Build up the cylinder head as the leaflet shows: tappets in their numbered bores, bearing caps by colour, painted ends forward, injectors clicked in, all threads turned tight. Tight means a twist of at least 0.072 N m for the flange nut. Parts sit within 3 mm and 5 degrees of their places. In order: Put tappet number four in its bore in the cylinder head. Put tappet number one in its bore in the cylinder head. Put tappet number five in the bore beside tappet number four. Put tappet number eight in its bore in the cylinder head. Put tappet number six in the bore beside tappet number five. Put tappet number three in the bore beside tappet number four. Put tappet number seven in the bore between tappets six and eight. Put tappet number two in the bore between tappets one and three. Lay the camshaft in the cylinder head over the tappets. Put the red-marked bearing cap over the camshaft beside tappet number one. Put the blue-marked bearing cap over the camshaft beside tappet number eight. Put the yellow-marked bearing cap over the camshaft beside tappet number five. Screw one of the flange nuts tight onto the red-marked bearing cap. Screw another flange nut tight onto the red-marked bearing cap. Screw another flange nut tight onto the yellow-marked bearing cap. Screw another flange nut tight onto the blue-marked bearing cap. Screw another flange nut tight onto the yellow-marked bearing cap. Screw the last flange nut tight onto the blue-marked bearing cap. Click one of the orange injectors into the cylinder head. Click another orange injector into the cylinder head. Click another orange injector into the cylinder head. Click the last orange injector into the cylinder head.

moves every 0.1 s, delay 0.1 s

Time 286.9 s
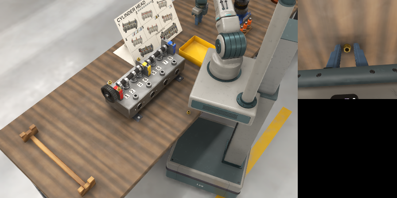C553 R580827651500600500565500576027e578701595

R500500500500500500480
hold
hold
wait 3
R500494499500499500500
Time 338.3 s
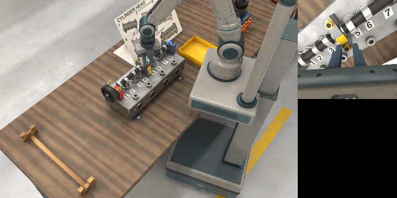C553 R499779516500600500591500542022e556654516

R500500500500442500500e500501513
R500500500500443500500
R500500500500444499500
R500500500500443499500
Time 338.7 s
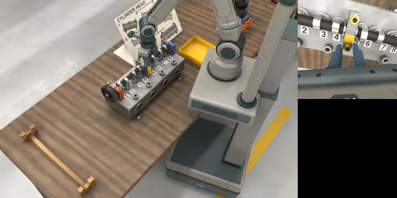C553 R499779516500600500520500598022e556654522

R500500500499443500500
R500500500499443500500
R500500500500443500500
R500500499500443500500
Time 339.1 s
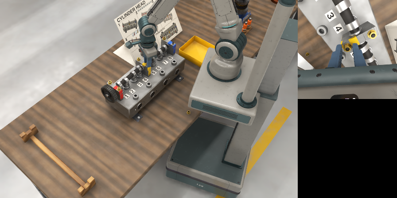C553 R499779516500600500450500586022e556655525

R501500500500443500500e501504518
R501500501500443500500
R500500501499443499500
R500500499499443499500
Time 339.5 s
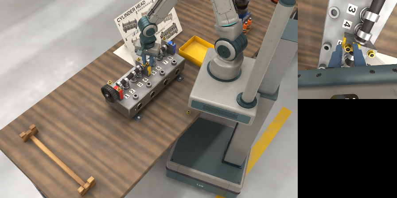C553 R499779515500600500401500511022e557657534

R500500500500443500500
R501500500500443500500
R500500500500443500500
R499500501499443500500
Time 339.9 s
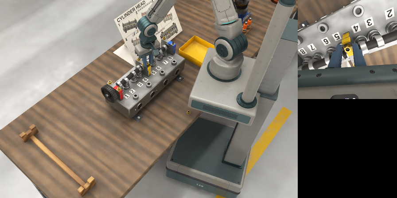C553 R499779515500600500425500434022e556660543

R500500501499445500500
R501500500500453500500
R500500500500465500500
R500500500500481500500
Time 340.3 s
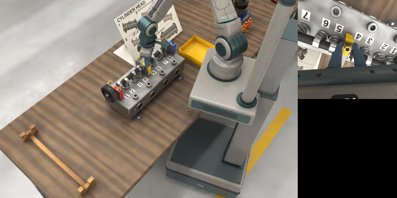C553 R499779516500600500483500401022e556663550

hold
R501500500500499500500
R500500499500500500484
hold
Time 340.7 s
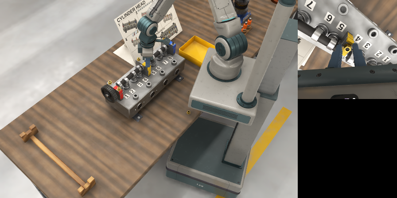C553 R499779516500600500500500400022e556665553

hold
hold
hold
hold
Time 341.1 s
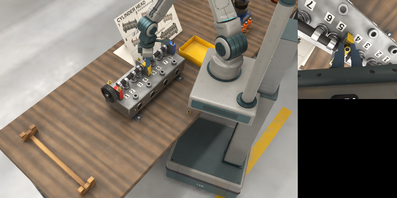C553 R499779516500600500500500400012e556665553

R500500500500513500500
R500500500500527500500
R500500500500541500500
R500500499500551500500
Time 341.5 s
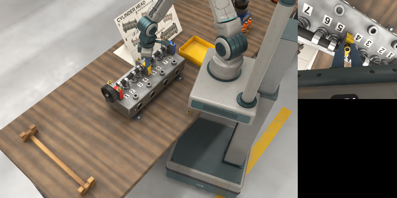C553 R499779516500600500474500403012e556662548

R500500499500556500500
R500500500501557500500
R500500500501557500500
R500500500500557500500
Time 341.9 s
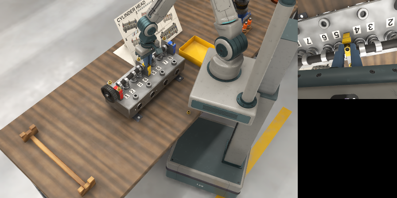C553 R499779515500600500412500452012e557658538

R500500500500557500500
R500500500501557500500
R501500500501557500500
R501500500500557500500
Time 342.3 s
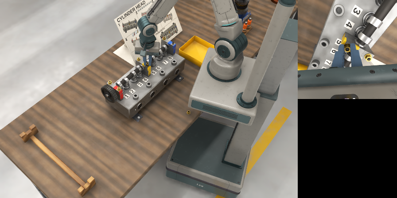C553 R499779515500600500405500532012e557656529

R501500500500557500500
R501500500500557500500
R501500500500557499500
R501500500501557499500
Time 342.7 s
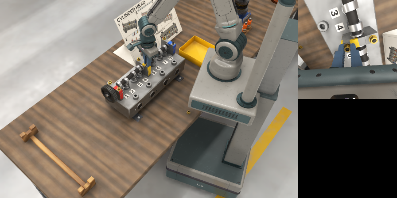C553 R499779516499600500451500587012e557655525

R501500500501557500500
R501500500500557500500
R501500500500557500500e500499493
R501500500500557500500
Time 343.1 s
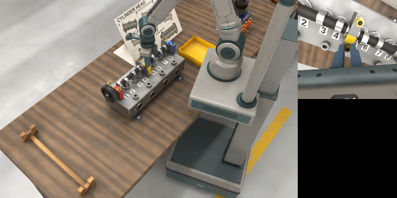C553 R499779516500600500541500591012e556654519

R502500500500557500500
R502500500501557500500
R502500499501557500500
R502500499500557500500
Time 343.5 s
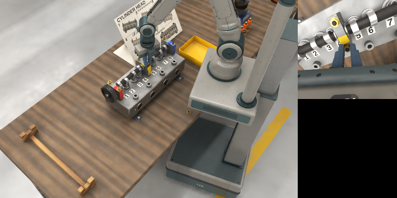C553 R499779516499600500595500531012e556654515

R502500499500557499500
R502500499500557499500
R502500499500557500500
R502500499500557500500
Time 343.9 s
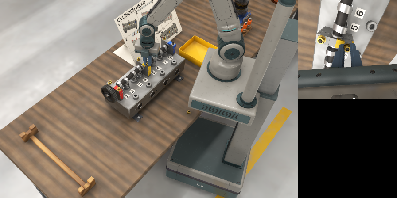C553 R499779516500600500587500450012e556654511

R502500499500557500500
R502500499500555499500
R502500499500546499500
R501500499501535499510
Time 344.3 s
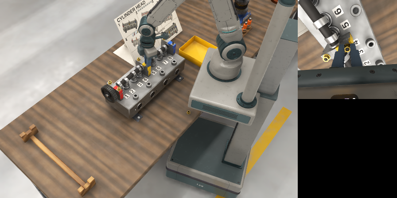C553 R499780516500600500524500403012e556654507

R501500499500520499500
R501500499500507500500
hold
R501500501500497500500
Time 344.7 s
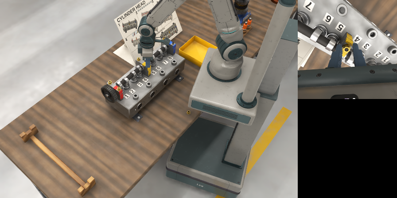C553 R499779515500600500500500400022e556654506

R501500500500487499500
R500500500500474500500
R499500501500459500500
R500500501500449500500
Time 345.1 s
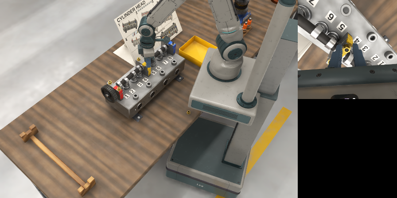C553 R499780515500600500525500403022e556654507

R500500500499444500500
R500500500499443500500
R500500500499443500500
R500500500500443500500
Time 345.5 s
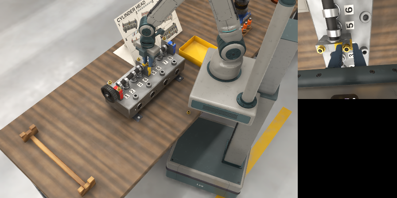C553 R499780516500600500588500452022e556654511

R500500500500443500500
R499500500500443500500
R499500500499443499500
R500500500499443499500
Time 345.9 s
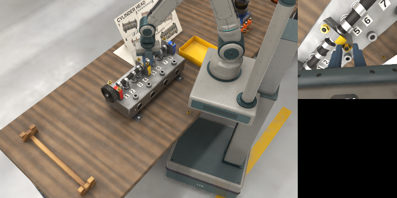C553 R499780516500600500595500532022e556654515

R500500500499443500500
R500500500500443500500
R500500500500442500500
R500500500499443500500e500502514
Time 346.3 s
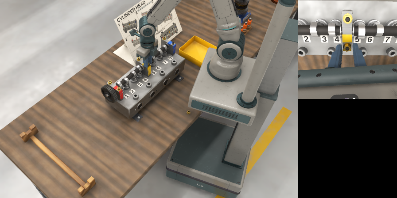C553 R499780516500600500540500592022e556654519

R500500500499443500500
R500500500500443500500
R500500499500443500500
R500500499500443500500
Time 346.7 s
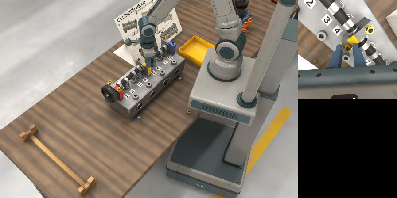C553 R499780515500600500459500591022e556655524

R500500501499443500500
R501500500499443499500
R500500500500443500500
R500500500500443500500e500505519
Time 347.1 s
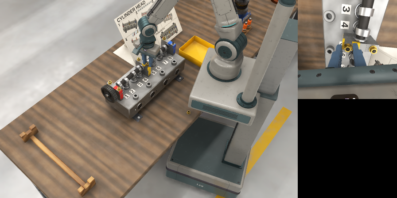C553 R499780515500600500409500541022e556656529

R500500500500443500500
R500499501499443500500
R500500500499443500500
R501500500500443500500
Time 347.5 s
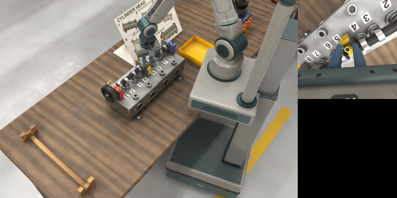C553 R499780515500600500413500450022e556658539

R500500501500443500500
R500500501500445500500
R500500501500453500500
R500500500500465500500
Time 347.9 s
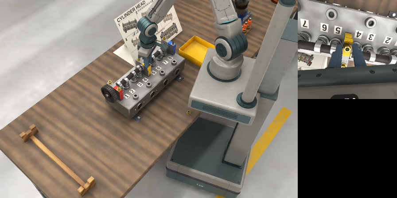C553 R499780516500600500467500406022e556661546

R500500499500481500500
hold
R500500500500499500500
R500500500500500500484
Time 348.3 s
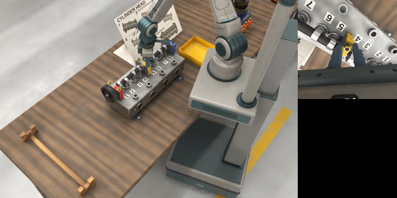C553 R499780515500600500500500400022e556663550

hold
hold
hold
hold
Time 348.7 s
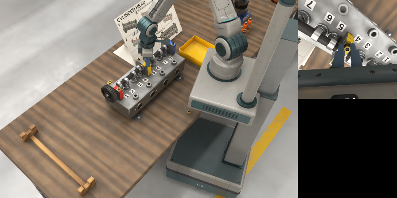C553 R499780516500600500500500400012e556663550

hold
R500500500499513500500
R500500500500527500500
R500500500500541500500
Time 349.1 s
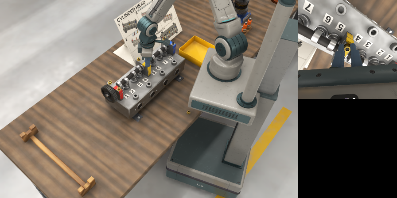C553 R499780516500600500488500401012e556663550

R500500499500551500500
R500500499500556500500
R501500499501557500500
R500500499501557500500
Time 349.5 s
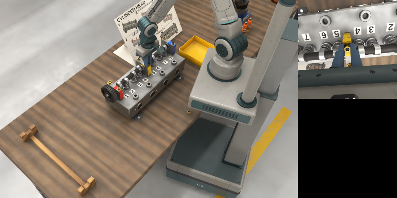C553 R499780515500600500418500443012e557658538

R500500500500557500500
R501500500500557500500
R501500500500557500500
R501500500500557500500
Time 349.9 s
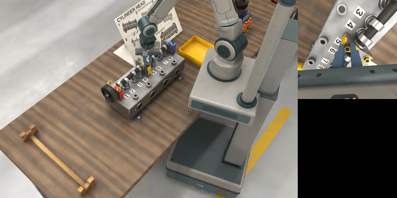C553 R499780515500600500401500512012e557656532

R501500500501557500500
R501500500501557499500
R501500500500557499500
R501500500500557500500
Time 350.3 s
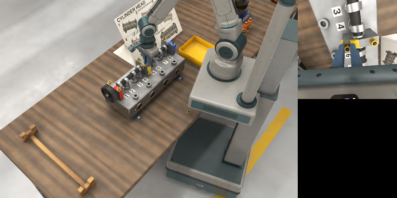C553 R499780516500600500451500587012e556655524

R501500500500557500500
R501500500500557500500
R501500500501557500500
R501500500501557500500
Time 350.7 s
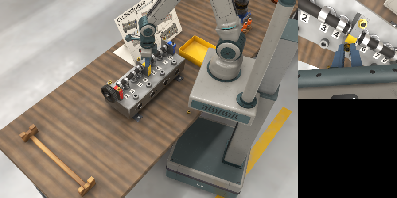C553 R499780516500600500531500595012e556654519

R501500500500557500500
R501500500500557500500
R502500500500557500500
R502500500500557500500
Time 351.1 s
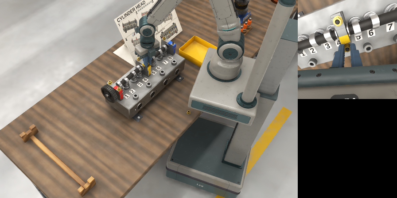C553 R499780516500600500587500550012e556654515

R502500499500557500500
R502500499500557499500e499500494
R502500499500557499500
R502500499501557499500
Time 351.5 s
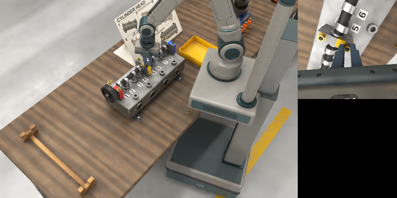C553 R499780516500600500595500470012e556654512

R502500499501557499500
R502500499500557500500
R502500499500556500500
R502500499500547500500
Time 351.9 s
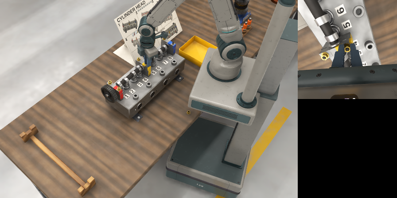C553 R499780516499600500532500405012e555654507

R502500499500535499510
R502500499500519499500
hold
R500500500500501500500
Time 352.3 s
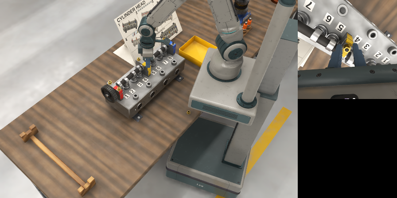C553 R499780515500600500500500400022e555654505

R500500501500498500500
R500500500500487500500
R500500500500474500500
R500500501500459500500
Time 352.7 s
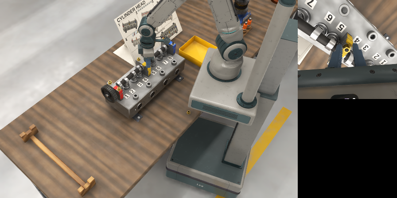C553 R499780515500600500518500402022e555654506

R500500501500449500500
R500500501500444500500
R499500500499443500500
R499500500499443500500
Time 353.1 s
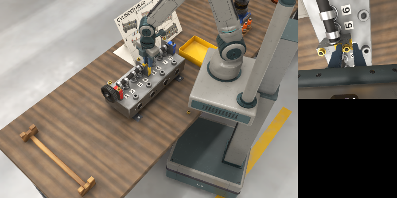C553 R499780516500600500582500443022e556654510

R500500500500443500500
R500500500500443500500
R500500500499443499500
R500500501499443499500
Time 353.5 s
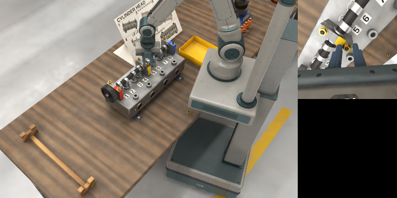C553 R499780516500600500598500522022e556654514

R500500501499443500500
R500500500500443500500
R500500499500443500500
R499500499499443500500
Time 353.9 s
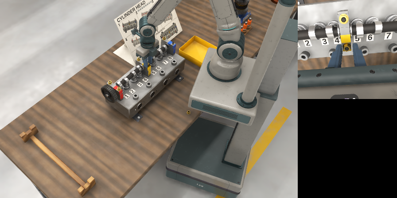C553 R499780516500600500558500581022e556654517

R500500500499443500500
R500500501500443500500
R500500500500442500500
R500500499500442500500
